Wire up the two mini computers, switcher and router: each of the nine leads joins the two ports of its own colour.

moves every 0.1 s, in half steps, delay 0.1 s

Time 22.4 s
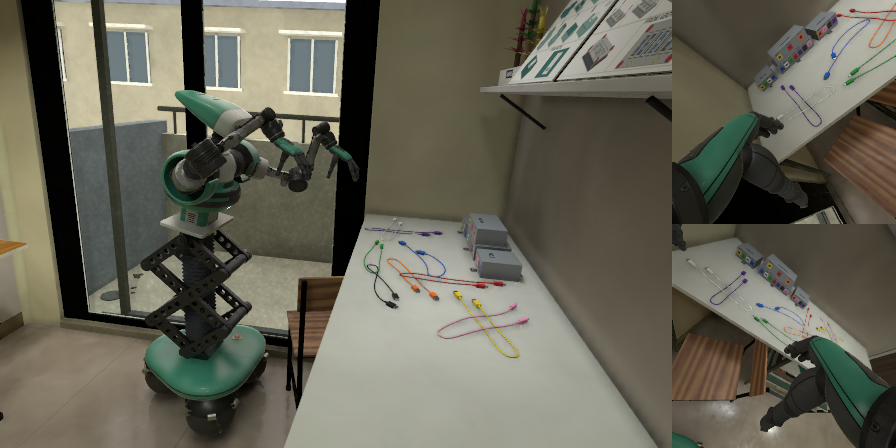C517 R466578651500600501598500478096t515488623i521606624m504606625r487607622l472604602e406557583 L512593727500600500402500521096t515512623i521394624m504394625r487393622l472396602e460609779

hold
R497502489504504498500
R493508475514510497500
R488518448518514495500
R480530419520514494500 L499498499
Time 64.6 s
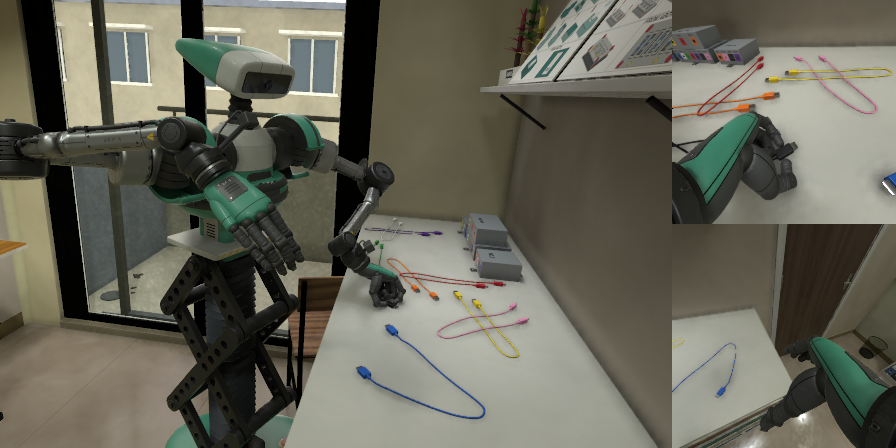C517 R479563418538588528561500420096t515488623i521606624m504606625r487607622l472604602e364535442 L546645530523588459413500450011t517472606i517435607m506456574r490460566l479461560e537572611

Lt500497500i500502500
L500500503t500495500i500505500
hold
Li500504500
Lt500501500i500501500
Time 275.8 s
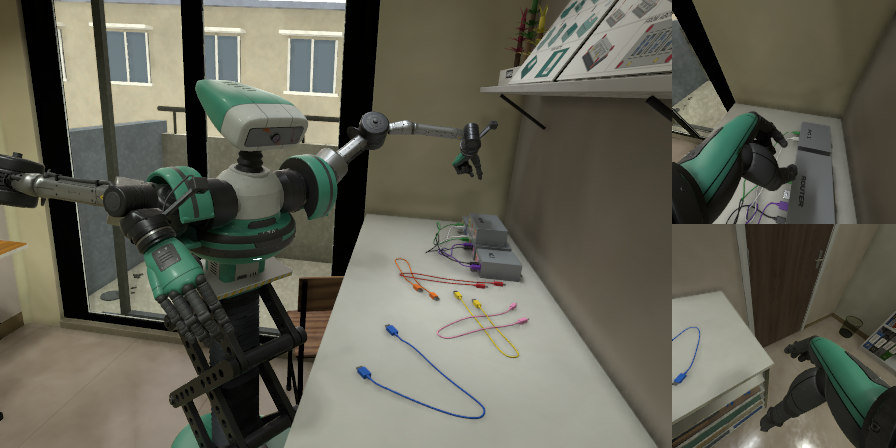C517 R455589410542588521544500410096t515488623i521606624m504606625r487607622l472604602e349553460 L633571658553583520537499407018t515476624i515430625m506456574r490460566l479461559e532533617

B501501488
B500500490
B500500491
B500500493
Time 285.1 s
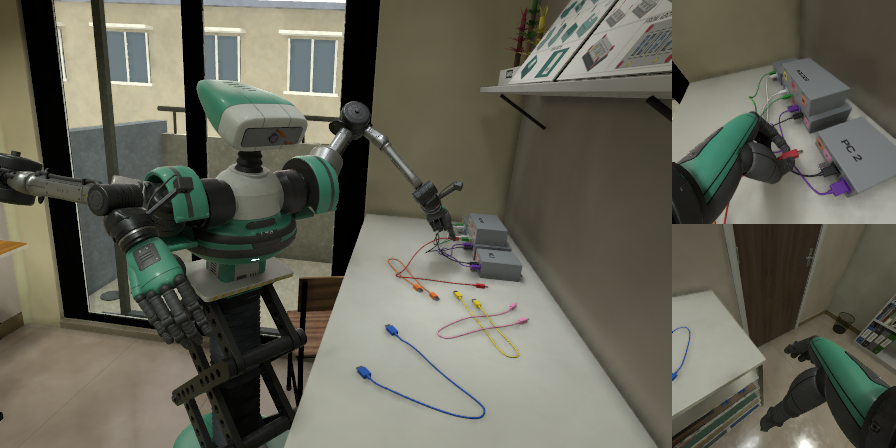C517 R449589409543588519540500408096t515488623i521606624m504606625r487607622l472604602e345553465 L605616614550586491483499401000t516464624i516442625m507455563r490457556l478458551e516527622

L508506606
L517514603500498500500t501490497i501511496
L524520601500496500500
L532530595501496499500
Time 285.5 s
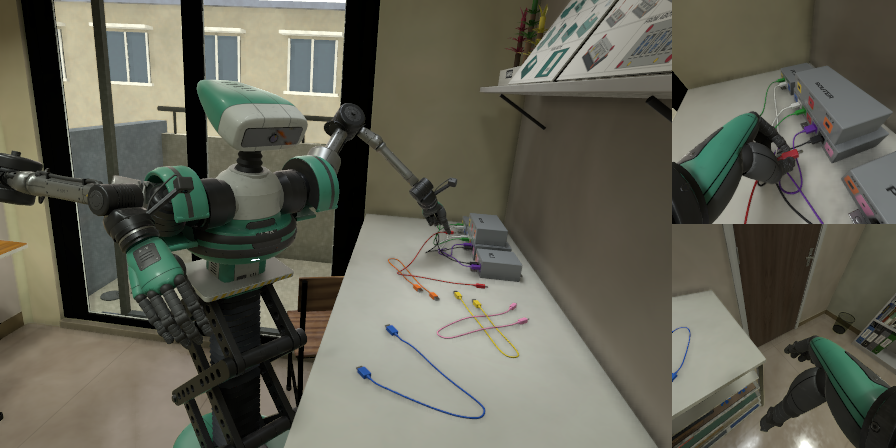C517 R449589409543588519540500408096t515488623i521606624m504606625r487607622l472604602e345553465 L607619637551586492485499401000t516464624i516442625m507455562r490457556l478458551e511528626

L542536588
L551546574501498499500
L560550559501496499500
L559548536
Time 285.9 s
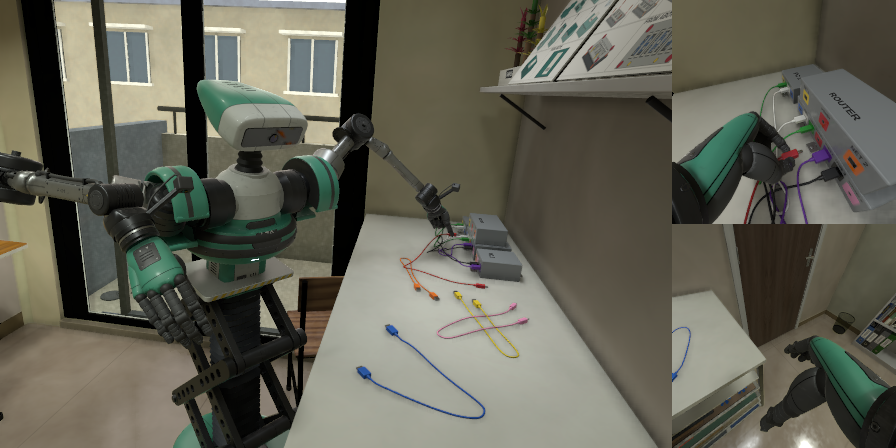C517 R449589410543588519540500408096t515488623i521606624m504606625r487607622l472604602e345553465 L617627655551586493486500401001t516464624i516442625m507455562r490457556l478458551e519536628

L549540515500496500500
L530524503
Lt500490497i502510497
L501500499t500494498i501506498
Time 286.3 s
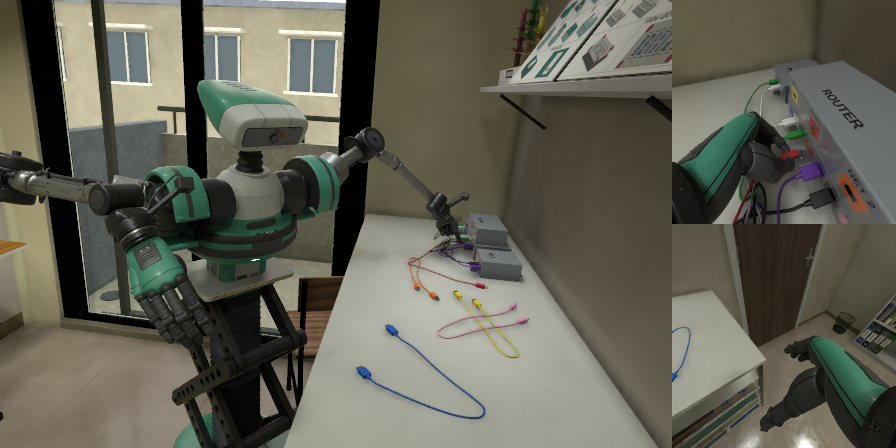C517 R449589409543588519540500408096t515488623i521606624m504606625r487607622l472604602e345553465 L625634659551586494488500401001t516464624i516442625m507455562r490457556l478458551e528546628

Lt500496499i501504499m500500502r500500501l500500501
Lm500501503r500501502l500501501
Lm500501503l501501502
hold
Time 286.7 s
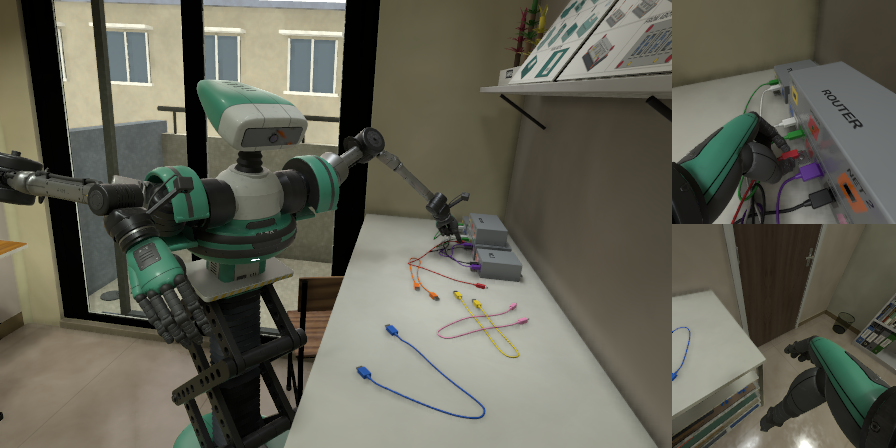C517 R449589409543588519540500408096t515488623i521606624m504606625r487607622l472604602e345553465 L625634659551586494488500401001t516465624i516442625m507456565r490458558l478459552e528546628

L501500499
hold
L501500501
hold
hold
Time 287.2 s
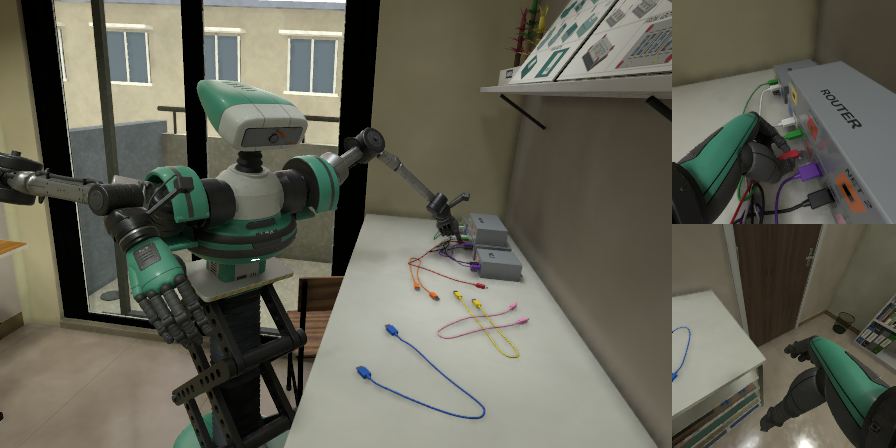C517 R449589409543588519540500408096t515488623i521606624m504606625r487607622l472604602e345553465 L626634658551586494488500401001t516465624i516442625m507456566r490458558l479459553e529547628

L506498500500496497500m500500501r500500501l500500501
L513496498500492497500
L513496498
L508498500500498500500
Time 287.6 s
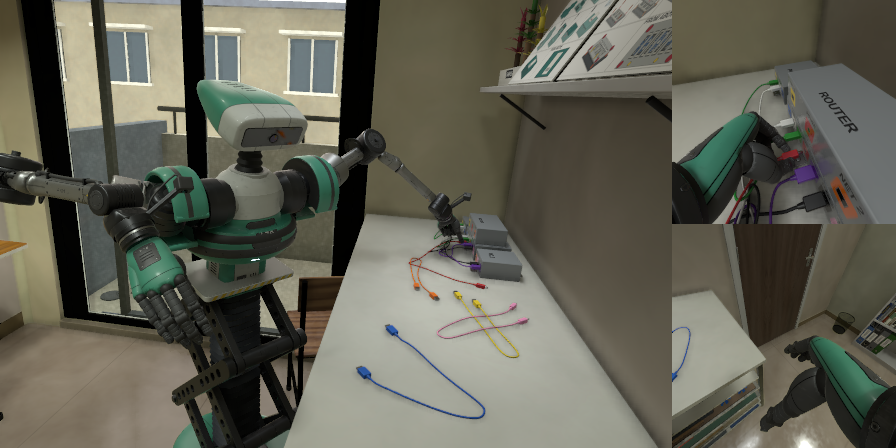C517 R449589409543588519540500408096t515488623i521606624m504606625r487607622l472604602e345553465 L627634658553585496492500400001t516465624i516442625m507456566r490458559l479459554e529548628

L507500498
hold
L506500500
L507500498
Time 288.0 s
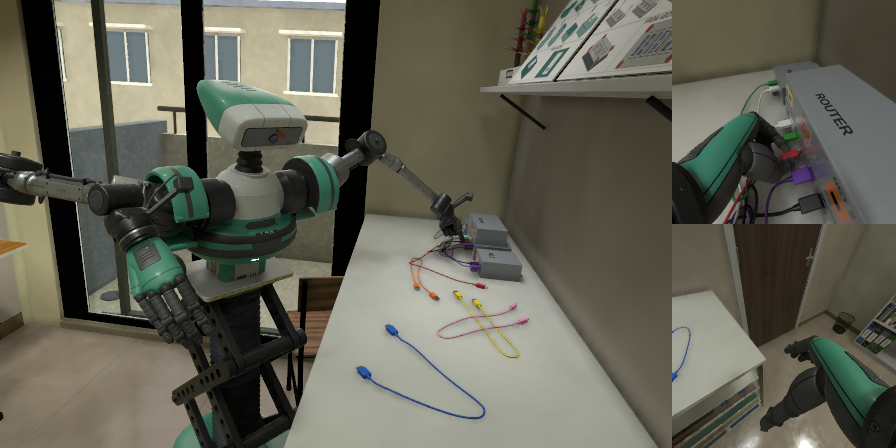C517 R449589410543588519540500408096t515488623i521606624m504606625r487607622l472604602e345553465 L628634658553585496492500400001t515465624i516442625m507456566r490458559l479459554e530549628

hold
Lt501494499i501507498l500500499
Lt501492498i501508497m500500499r499500499
Lt501491497i501509497m500499498r499500498l500499498
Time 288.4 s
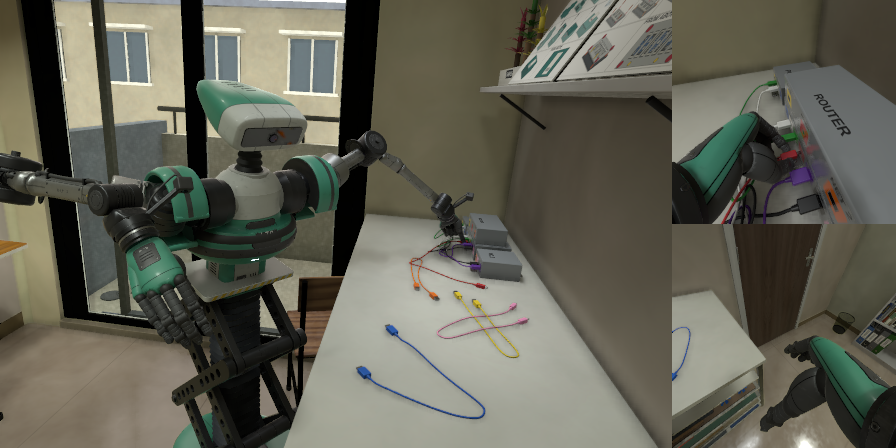C517 R449589409543588519540500408096t515488623i521606624m504606625r487607622l472604602e345553465 L629634658553585496492500400001t514465624i516442625m507456566r490458559l478459554e530549627

Lt502490497i501510497m500499497r500499497
L503498497l500499498
L501498496
L501496499m500500499
